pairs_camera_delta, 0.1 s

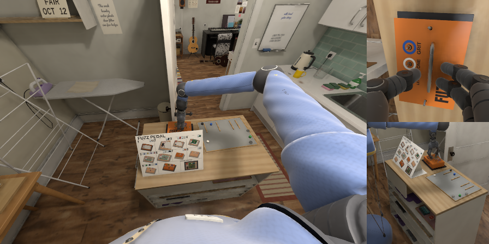R -26 23 1025, -6 58 81, 2 82 -58, 31, tips 0 -24 176, 15 32 180, -15 26 179. Base. Camera 867, 0 -68 -73

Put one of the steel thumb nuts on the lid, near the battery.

position x=+38 y=-3 z=-14 rotation rx=-0.8 ry=+3.9 rz=+4.9 grip=-1 thumb thumb_x=+0 thumb_y=-2 thumb_z=+0 index index_x=+0 index_y=-6 index_z=-2 middle middle_x=+0 middle_y=-1 middle_z=-1 | base forward=+0 left=+0 turn_left=+0.0
